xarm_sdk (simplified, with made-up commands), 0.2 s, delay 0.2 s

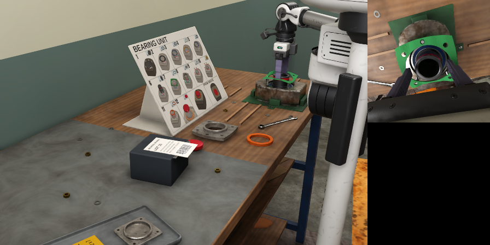R 681 -366 956, 0 0 -100, 38 -92 0, 76. Base. Camera -245 845 1360, 72 -58 -38, -63 -78 0
arm.set_servo_cartesian([680.9, -366.3, 956.1, -179.9, -0.3, 22.5])
arm.set_gripper_position(585)
base.move(0.0, 0.0, 0.0)

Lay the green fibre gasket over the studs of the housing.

arm.set_servo_cartesian([680.9, -366.2, 945.2, -179.9, -0.3, 22.5])
arm.set_gripper_position(604)
base.move(-0.1, -0.2, 0.0)
